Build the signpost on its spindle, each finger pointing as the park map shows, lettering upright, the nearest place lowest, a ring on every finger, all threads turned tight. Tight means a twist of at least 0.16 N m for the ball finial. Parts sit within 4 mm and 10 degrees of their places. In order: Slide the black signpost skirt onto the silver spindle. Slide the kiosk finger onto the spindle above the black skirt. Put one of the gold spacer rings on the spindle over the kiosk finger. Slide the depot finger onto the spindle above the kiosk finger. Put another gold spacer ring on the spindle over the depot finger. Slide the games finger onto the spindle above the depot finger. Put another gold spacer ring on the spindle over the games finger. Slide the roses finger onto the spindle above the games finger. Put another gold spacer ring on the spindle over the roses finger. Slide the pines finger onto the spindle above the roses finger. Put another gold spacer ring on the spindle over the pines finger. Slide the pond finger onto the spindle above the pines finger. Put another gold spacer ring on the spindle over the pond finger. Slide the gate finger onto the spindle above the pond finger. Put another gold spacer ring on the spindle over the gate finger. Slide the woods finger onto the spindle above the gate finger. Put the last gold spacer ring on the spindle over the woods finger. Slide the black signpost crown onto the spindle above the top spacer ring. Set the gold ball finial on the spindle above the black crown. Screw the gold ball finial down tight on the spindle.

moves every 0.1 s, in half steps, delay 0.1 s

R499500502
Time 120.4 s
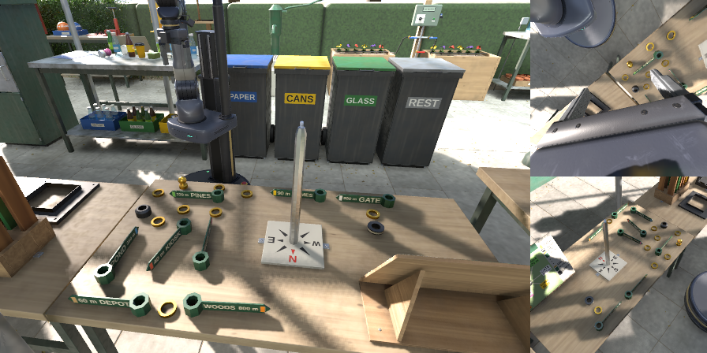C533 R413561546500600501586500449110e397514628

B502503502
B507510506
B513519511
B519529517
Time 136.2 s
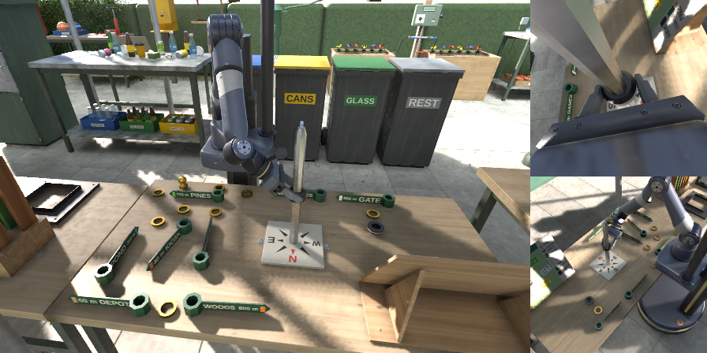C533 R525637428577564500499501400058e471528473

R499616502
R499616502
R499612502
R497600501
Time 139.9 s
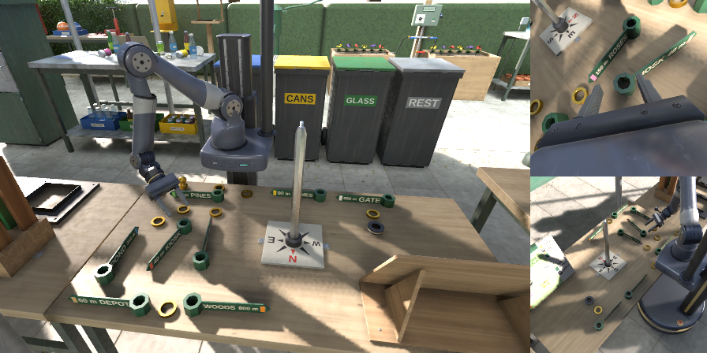C533 R421665450559563449433502426062e398544489

R497502501
hold
hold
hold
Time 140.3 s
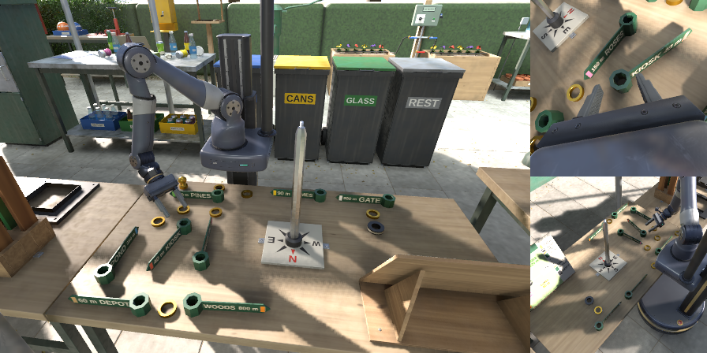C533 R421666450557564449433501426062e398544489

hold
R502500501
R503500499
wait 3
R514506490
R526518479
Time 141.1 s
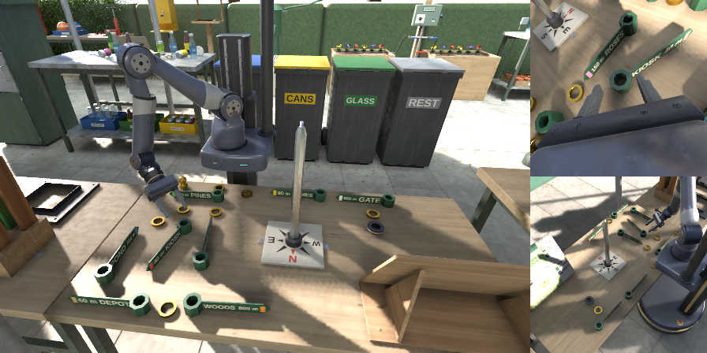C533 R421666450557564449433501426062e399545487

R523542479
R515562488
R508558496499500502500
R503538499
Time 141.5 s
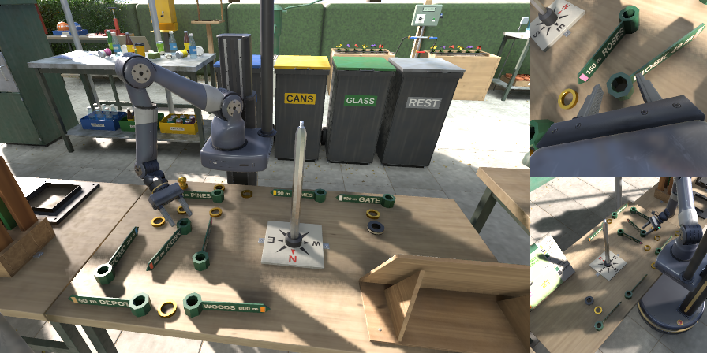C533 R426676446558564449433501426062e397555480

R502518501
hold
hold
R500498500500500500473
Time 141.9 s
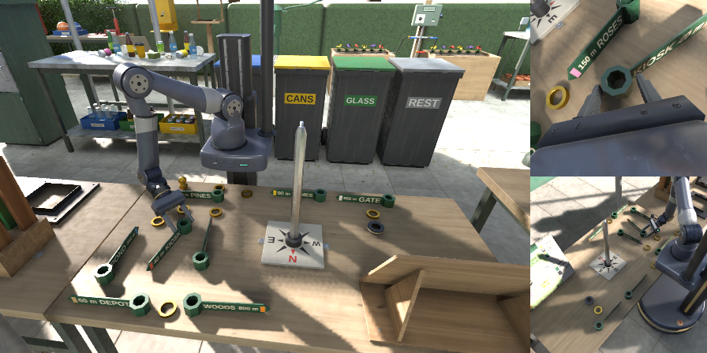C533 R426680446557564449433500426062e396557480

hold
hold
hold
hold
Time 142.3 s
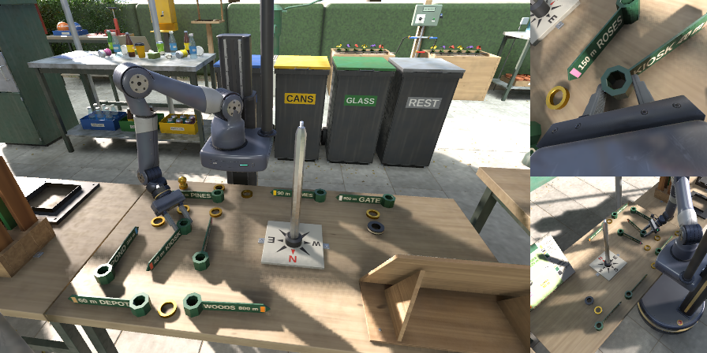C533 R426680446557564449433500426048e396557480

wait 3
R499480502
R500458500500498500500
R508426491497496501500
R515402481496492499500
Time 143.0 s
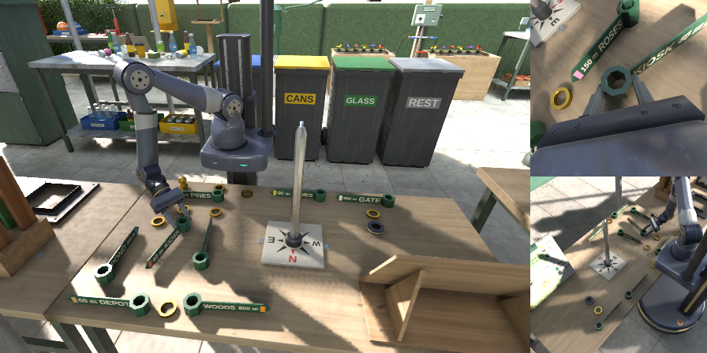C533 R426674446557565450434501425048e400549482

R530390469493484500500
R545386458490478501500
R559384458490476501500
R564386466493478500500
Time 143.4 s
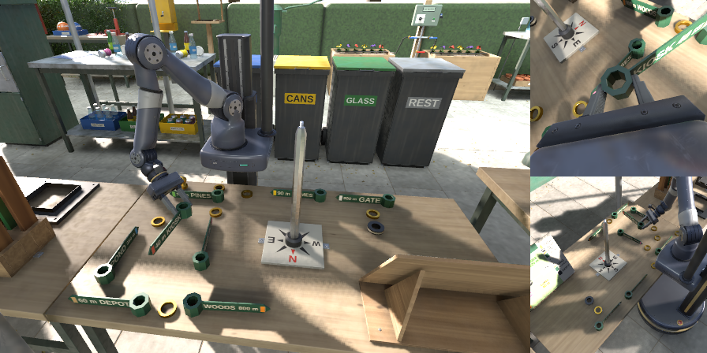C533 R433650438563563455444496417048e417531485

R568388473497478501500
R575390478499480502500
R579390483499482502500
R579394485500486500500
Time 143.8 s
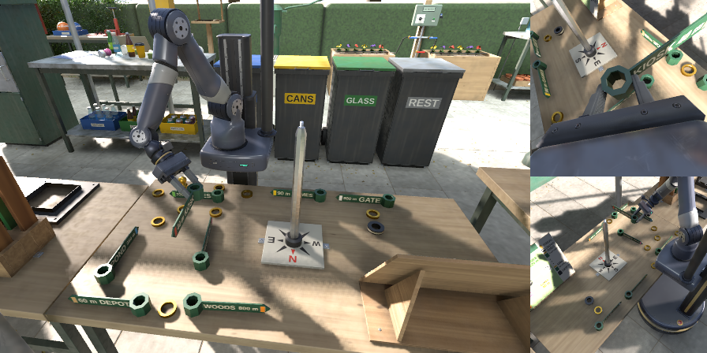C533 R449626432568564464458494409048e436516494

R580396488502488501500
R582398489502492504500
R583398490499496504500
R583398490499498504500
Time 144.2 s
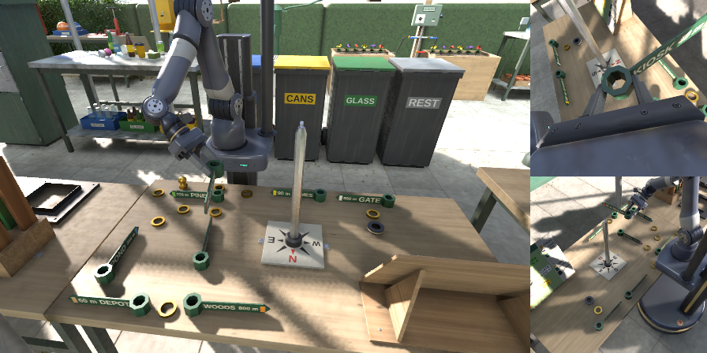C533 R467604429569566471466495406048e450508507

R584398489499502502500
R586400490497504501500
R589402492496506499500
R593406494495508497500
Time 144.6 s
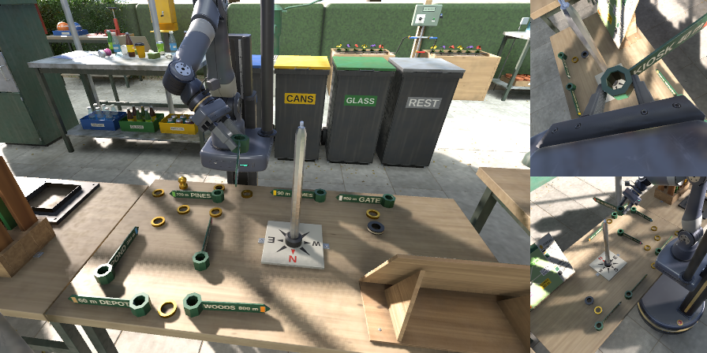C533 R486583427567568470464494407048e458504521

R601414500496510492500
R606428503499512490500
R605450505504514491500
R594476507506512492500
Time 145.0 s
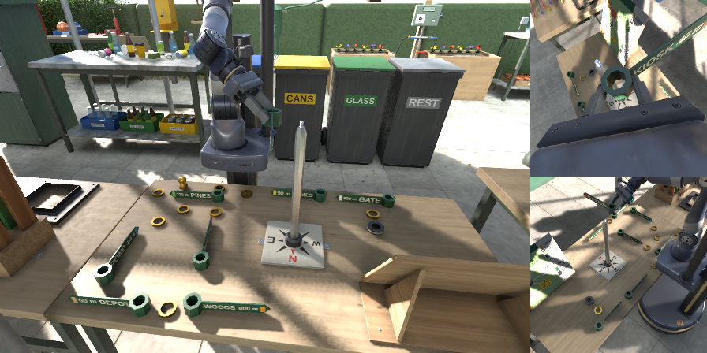C533 R509566427567565464456495410048e460504529

R568494507507508493500
R539504502506506494500
R516504501
hold
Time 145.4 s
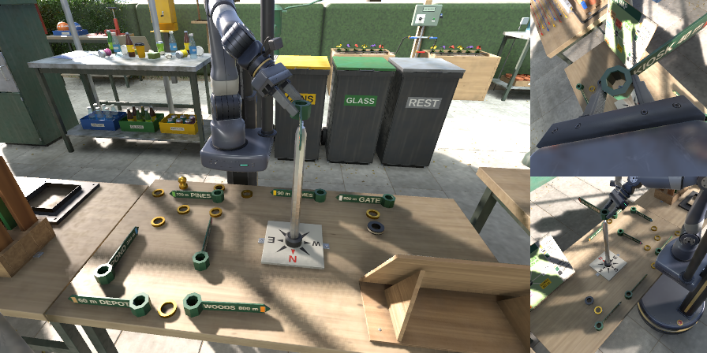C533 R523565428567565463451501413048e461504528

R497498501
hold
hold
hold
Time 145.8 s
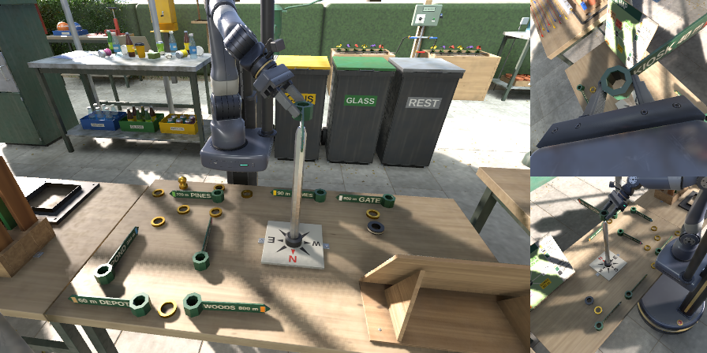C533 R523565428567565463451501413048e461504528

hold
hold
R494496501
hold
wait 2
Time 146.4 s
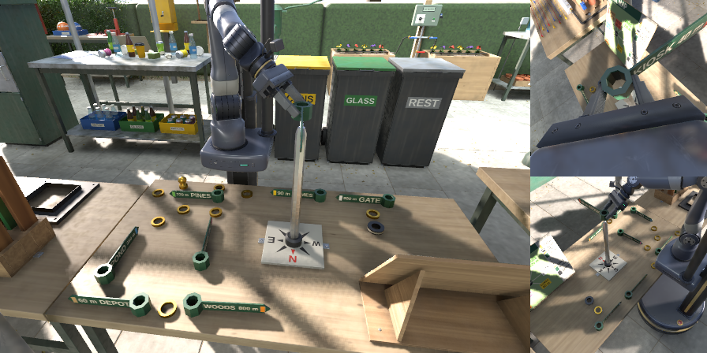C533 R523565428567565463451501413048e461504528

R501514503
R502530501498502499500
R500542500
R499548502
R497556501
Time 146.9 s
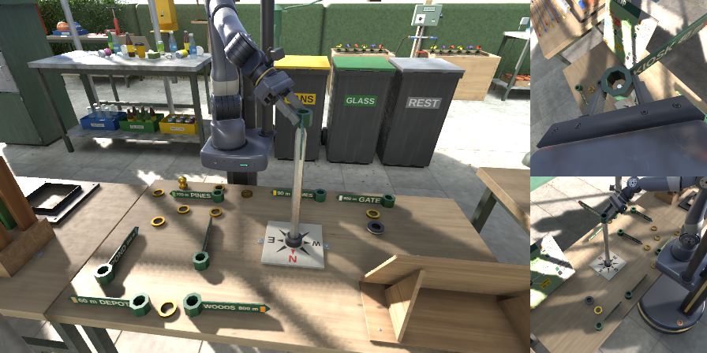C533 R523573428567564462450501413048e462504525

R497566501
R497584501
R497598501
R497608501
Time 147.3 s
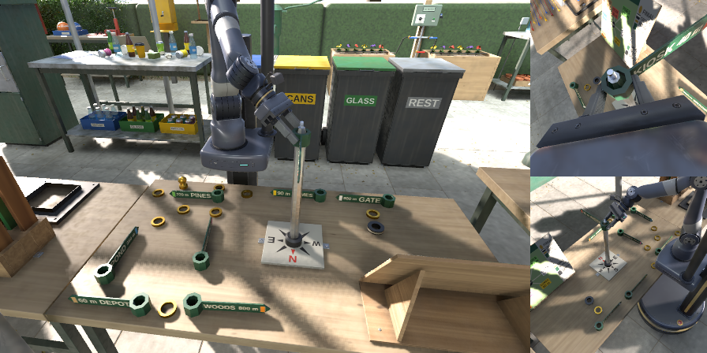C533 R523590428567564462450501413048e465505516

R497610501
R497610501
R497610501
R497608501
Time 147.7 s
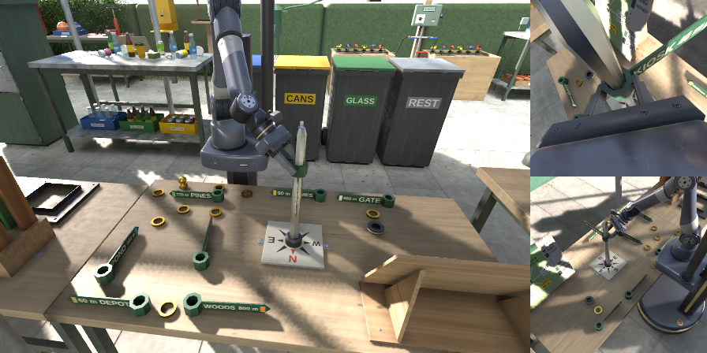C533 R523614428567564462450501413048e470511498

R497606501
R497606501
R497608501
R497608501
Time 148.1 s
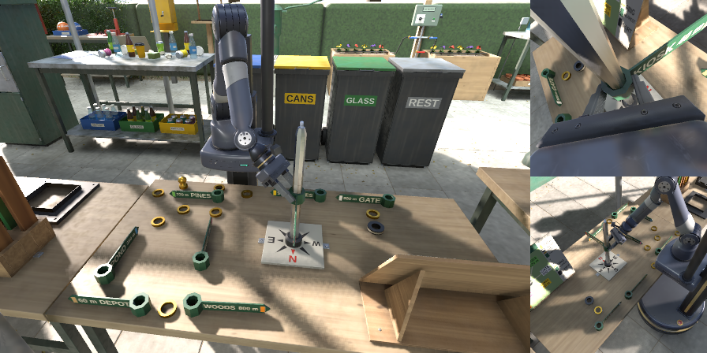C533 R523639428566565463450501413048e476524478

R497608501
R496600502
R497588501
R497562501
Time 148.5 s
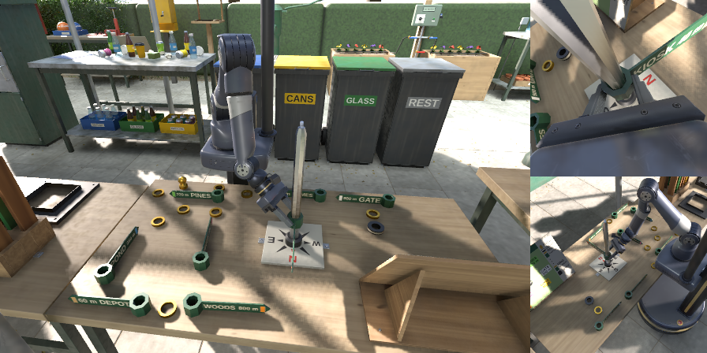C533 R523662428567565463450501413048e480543462

R497536501499500502514
R497514501
hold
hold
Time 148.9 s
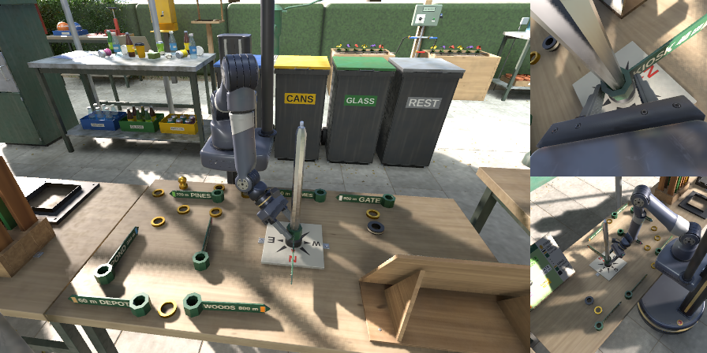C533 R523670428566565462450500413062e481547459

hold
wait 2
R490486508
R477470513
R457452524
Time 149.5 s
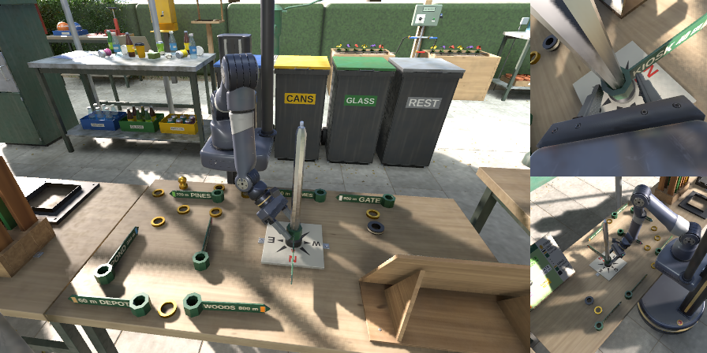C533 R521668429566565462450500413062e479544461

R444444537501502498500
R455450547511508498500
R481464554520512499503
R527476561520504499500
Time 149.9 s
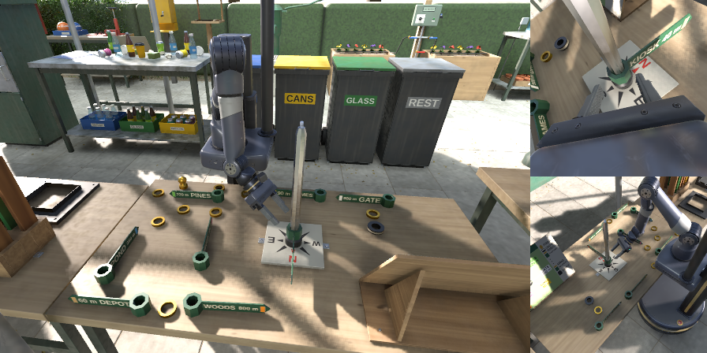C533 R512657438565566463447505416062e472533468

R569484563516490498500
R598488558509480497500
R614492552504476498500
R620496544501474498500
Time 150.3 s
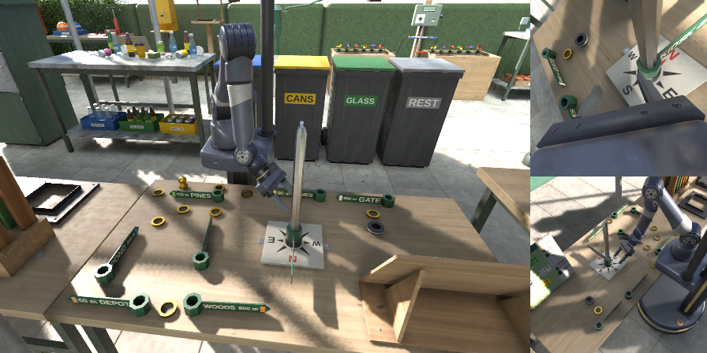C533 R528654450568569475454514412065e486530476

R619500538498472496500
R621504535496472495500
R620506532496476495500
R620512529493478496500
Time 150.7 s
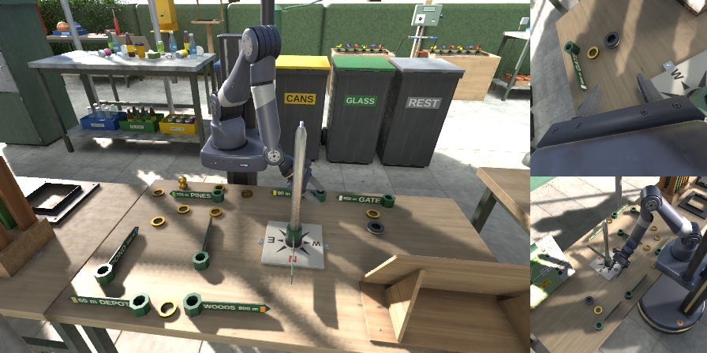C533 R555655458573567488473513405065e502534481

R619518527491478496500
R619526524491478496500
R615532522491480496500
R600534516489484498500
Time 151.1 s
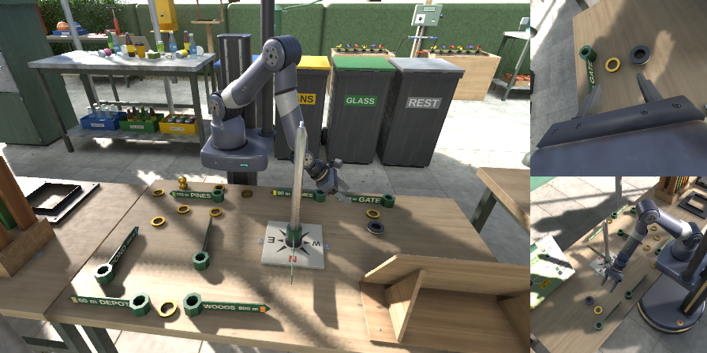C533 R581660464576565497489508401065e517544485

R582534511489486498500
R553526507493490500500
R531518501496496499500
R513506499
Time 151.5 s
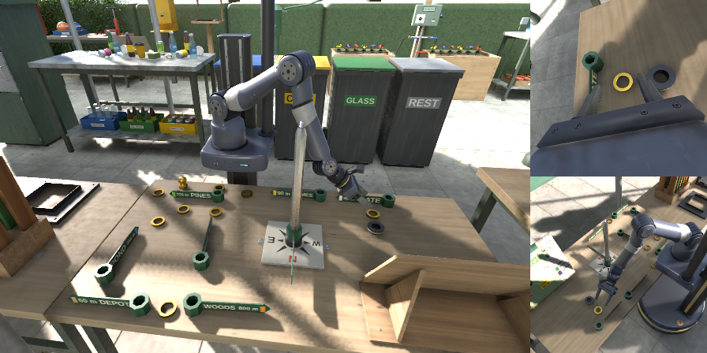C533 R597667466576565500498502400065e525552487

R503502499498500499500
hold
hold
hold
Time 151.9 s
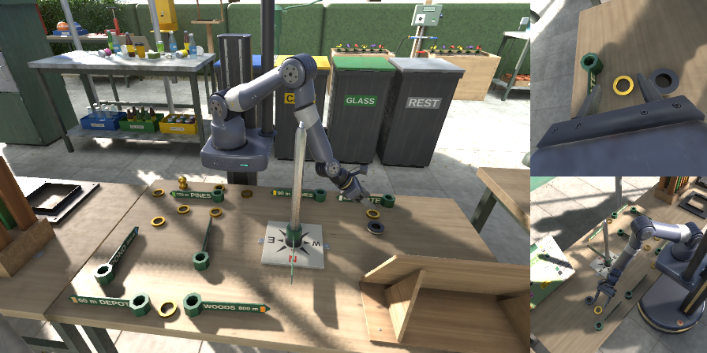C533 R598668466577564499498501400065e525552487

R516504498
R530516498
R527542499499498502500
R517560499
R507556500
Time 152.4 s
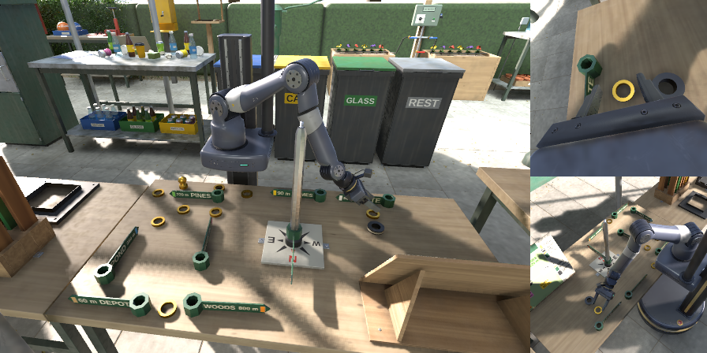C533 R604674466576565500499501400065e529561486

R502536501
R498516499
hold
hold
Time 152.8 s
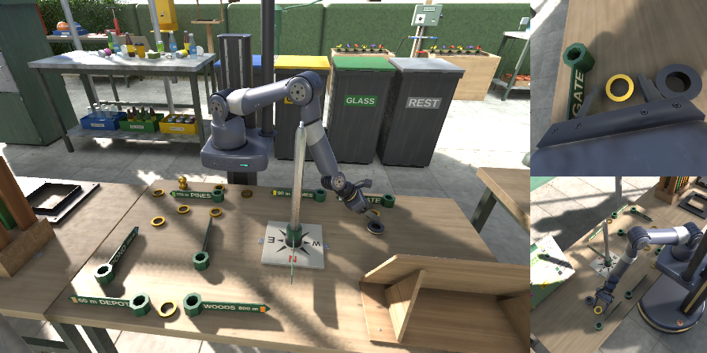C533 R604682466576565500499501400065e531566485

R499498502500500500472
hold
hold
hold
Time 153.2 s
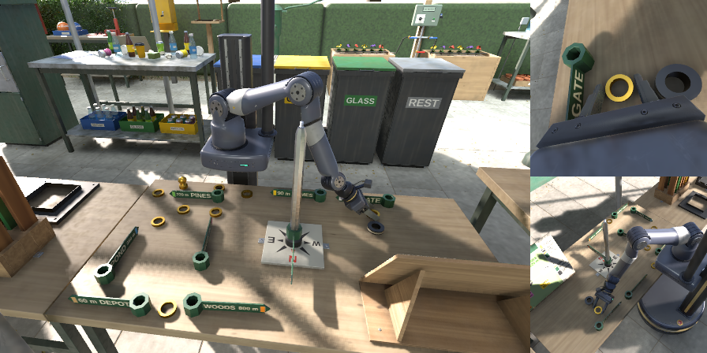C533 R604682466576565500499501400050e531566485

hold
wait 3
R497482501
R497460501
R495426497501500498500
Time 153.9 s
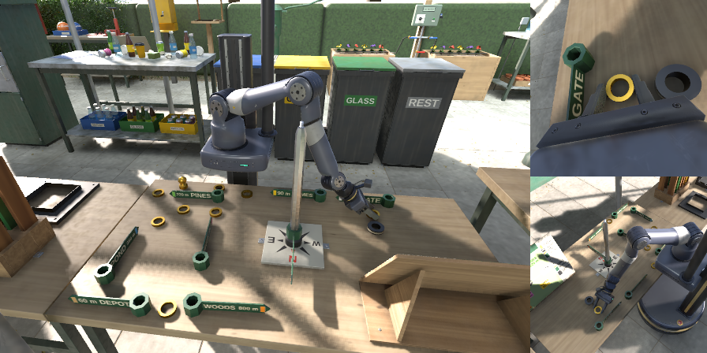C533 R604679466576565500499501400049e530562486

R487398494501498496500
R476382489500494493500
R465380484501492491500
R456382480501492491500
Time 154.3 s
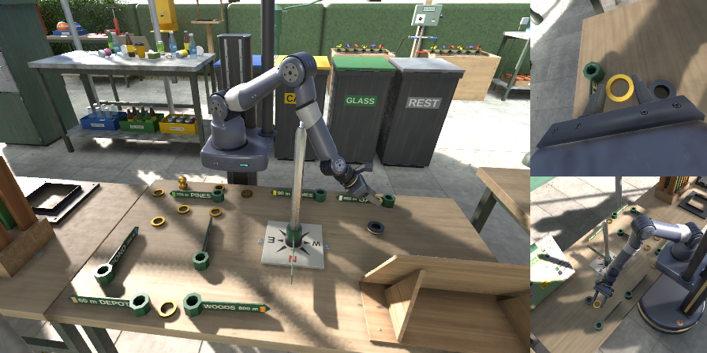C533 R601657464579562502502501400049e520544488

R450384478500492493500
R445388478498494496500
R443390474495496497500
R442392471495498497500
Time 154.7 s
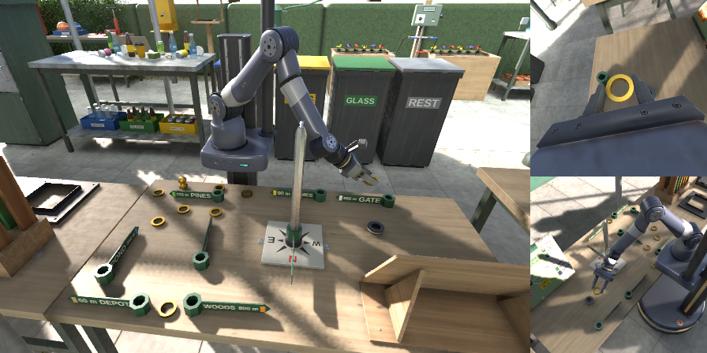C533 R590632459581558505506500400049e503527491

R440394467494500498500
R440396465493502500500
R439396462493506500500
R435396461493510500500
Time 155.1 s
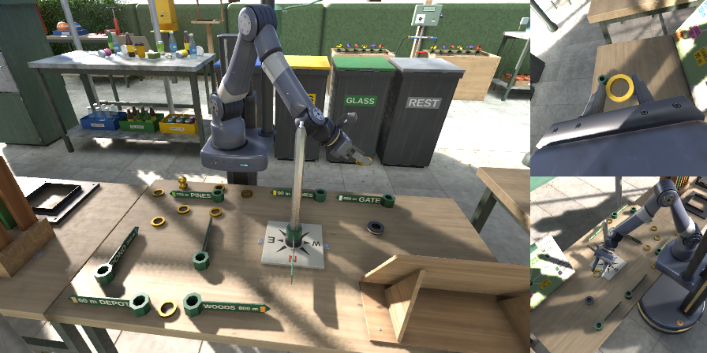C533 R577609451582557501505495400049e487515499

R433398463494514501500
R432398462494518501500
R427402461494520501500
R421406464497524501500
